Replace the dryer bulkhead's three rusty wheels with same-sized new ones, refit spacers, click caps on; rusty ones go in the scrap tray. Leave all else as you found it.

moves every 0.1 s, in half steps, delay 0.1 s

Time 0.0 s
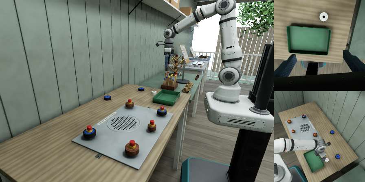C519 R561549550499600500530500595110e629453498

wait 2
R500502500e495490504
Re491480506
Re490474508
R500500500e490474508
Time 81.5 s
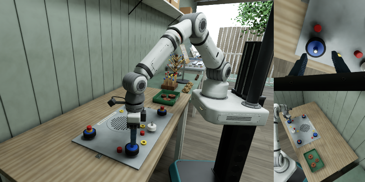C519 R501596380499600499503501600052e562486427

R538526548
R537552547
R530560538
R521552527
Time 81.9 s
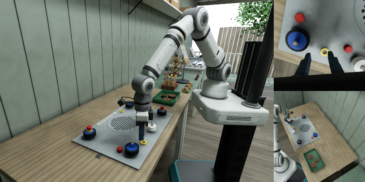C519 R509603390500600499503501600039e564480431

R512532515
hold
hold
hold
hold
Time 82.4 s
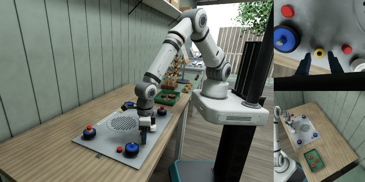C519 R512608393500600500503500600039e563481431

R500512500
R500524500
R500522500
R500514500
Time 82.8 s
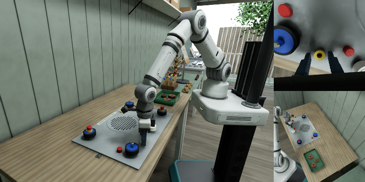C519 R512612393500600500503500600039e562483430

hold
hold
R500500500500500500474
hold
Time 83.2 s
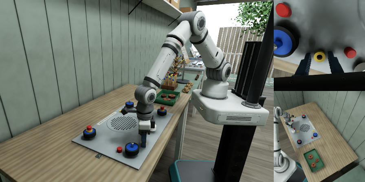C519 R512613393500600500503500600039e561484430

hold
hold
hold
hold
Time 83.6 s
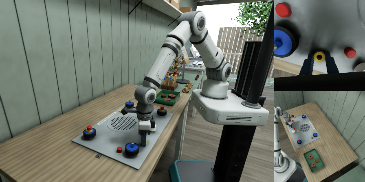C519 R512613393500600500503500600026e561484430

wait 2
R500474500
R499448497
R490432486
R475434468
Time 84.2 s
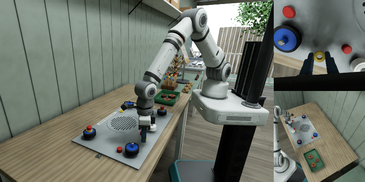C519 R511606392500600499503501600026e563481431

R458450447
R449468435
R456492442
R467508458
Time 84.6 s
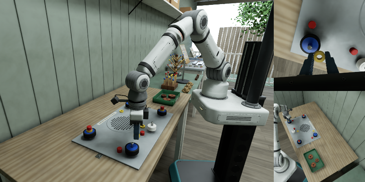C519 R502596380500600500503500600026e563483429

R482510479
R494504494500500500500
hold
hold
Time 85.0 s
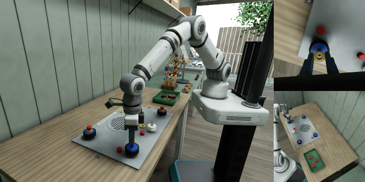C519 R499598376500600500503500600026e560488426

R500506500
R500512500
R500516500
R500516500
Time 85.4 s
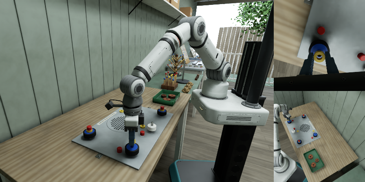C519 R499600376500600500503500600026e560489425

R500518500
R500518500
R500516500
R500512500
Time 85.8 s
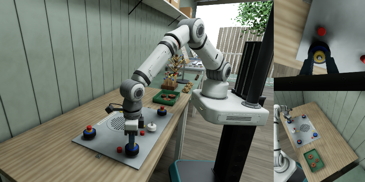C519 R499604376500600500503500600026e559491425

hold
hold
R502500501500500500510
hold
R500500500
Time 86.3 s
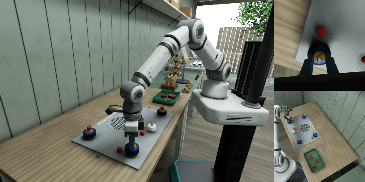C519 R499605377500600500503500600026e559492424

hold
R500498500500500500503
hold
R500496500
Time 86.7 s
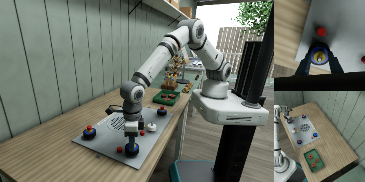C519 R499605376500600500503500600039e559492424

R500486500
R501472503
R506464520
R511466542
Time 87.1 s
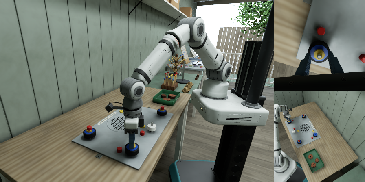C519 R499601377500600500503500600039e559490425

R518478566
R522494582
R523508590
R523518590
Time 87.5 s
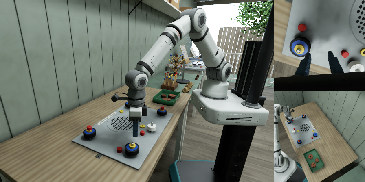C519 R503597392500600500503500600039e562480433

R523524590
R522528592
R522530592
R523530588
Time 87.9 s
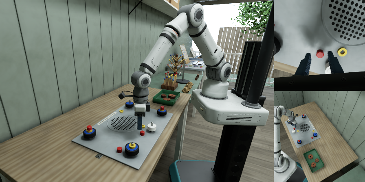C519 R508603412500600500503500600039e562474442

R521526572
R515522552
R507514526
R502504508
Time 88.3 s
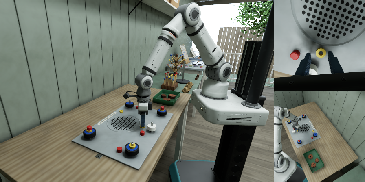C519 R511608426500600500503500600039e561473449

hold
hold
R500512500
R501524498
R501522498
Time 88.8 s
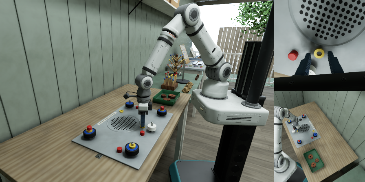C519 R511609427500600500503500600039e560473449

R500514500
hold
hold
R500500500500500500474
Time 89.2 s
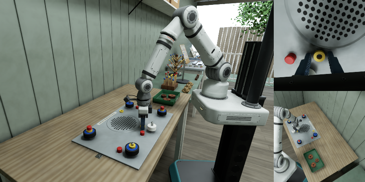C519 R512613427500600500503500600039e558476448

hold
hold
hold
hold
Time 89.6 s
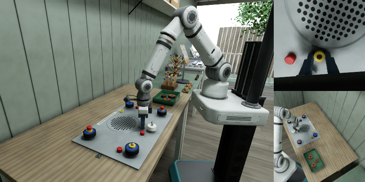C519 R511613427500600500503500600026e558476448

hold
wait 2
R500474500
R501448498
R513430491
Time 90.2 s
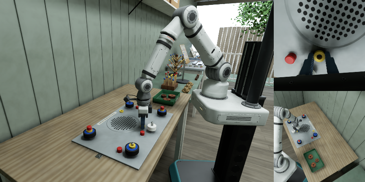C519 R511611427500600500503500600026e559474448

R525430483
R537444471
R546466465
R542494467
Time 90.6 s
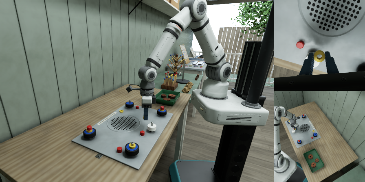C519 R516597423500600500503500600026e569466450

R529512476
R515514488
hold
hold
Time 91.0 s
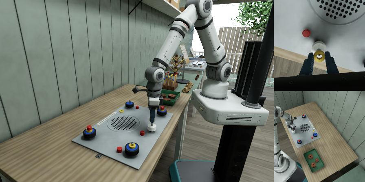C519 R523597418500600500503500600026e572464447

hold
R500506500
R500512500
R500516500
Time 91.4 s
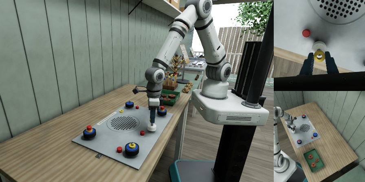C519 R523598418500600500503500600026e572465447

R500516500
R500518500
R500518500
R500516500
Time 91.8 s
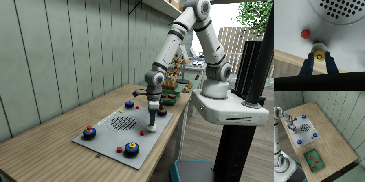C519 R523602418500600500503500600026e570467445

R500512500
hold
hold
R500500500500500500510
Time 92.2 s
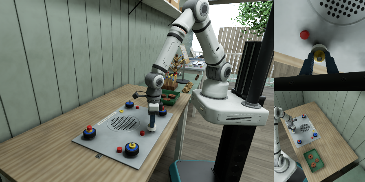C519 R523604418500600500503500600026e568468445

R500500500500500500509
hold
hold
R500500500500500500504
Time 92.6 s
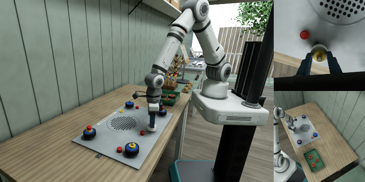C519 R523604418500600500503500600035e568468445

hold
hold
hold
R502496501
R502484501
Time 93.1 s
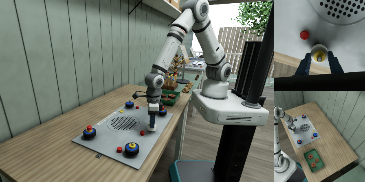C519 R523604418500600500503500600039e568468444

R499470502
R487464518
R470466536
R451478559
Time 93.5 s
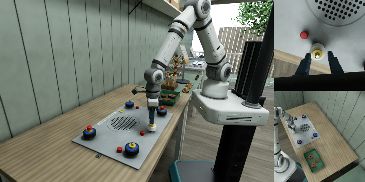C519 R521598420500600500503500600039e571465447

R439492575
R434506582
R432512582
R433518581
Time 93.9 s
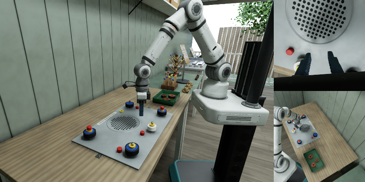C519 R508597436500600500503500600039e566466455

R434522582
R434526582
R433526581
R432526582
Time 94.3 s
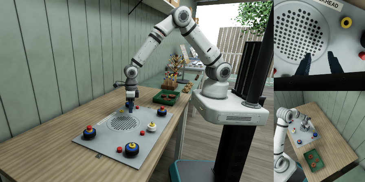C519 R493602454500600500503500600039e556473464

R434524579
R448520564
R462516545
R481510523
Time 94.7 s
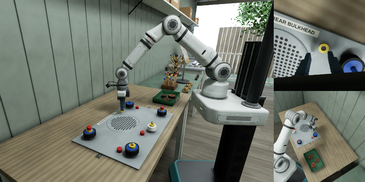C519 R480607469501600500503500600039e547482473

R495504508
hold
hold
hold
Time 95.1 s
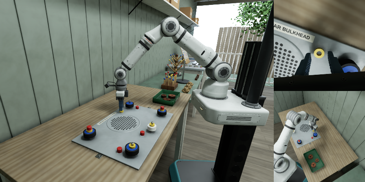C519 R478608471500600500503500600039e545484474

hold
R501512498
R500524500
R498524499
R500514500
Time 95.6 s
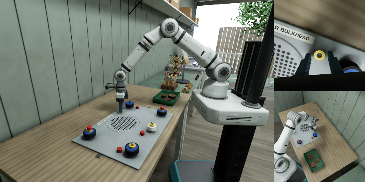C519 R478612471500600500503500600039e544485474

hold
hold
R500500500500500500474
hold
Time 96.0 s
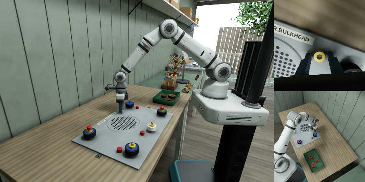C519 R478613471500600500503500600039e543486474

hold
hold
hold
hold
R500474500
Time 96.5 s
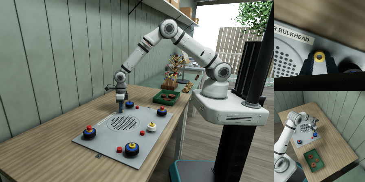C519 R478613471500600500503500600026e543487474

R503448502
R514432516
R526432533
R542448553
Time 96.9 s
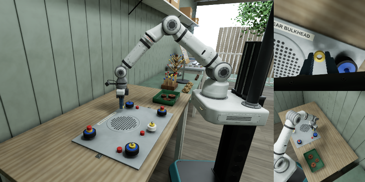C519 R479604472500600500503500600026e547481475

R552468564
R545492559
R533508542
R515510521
